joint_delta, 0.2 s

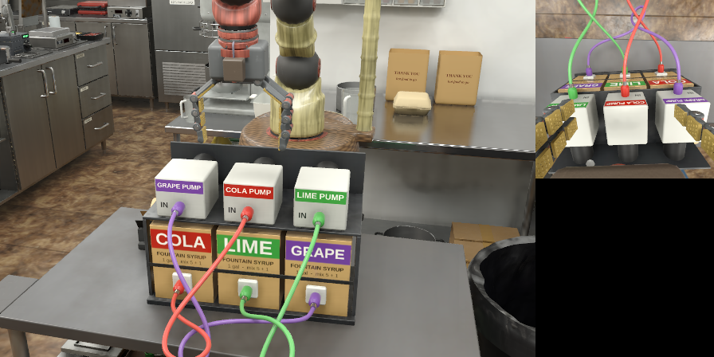R joints -5 31 12 60 0 83 -1, 719 69 373, -10 -1 -100, 11 -99 -1, 132. Torso joints 293. Base. Camera 1619 381 697, -89 -26 -38, -29 96 0

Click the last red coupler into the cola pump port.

R500501500499500500500500 B500500500
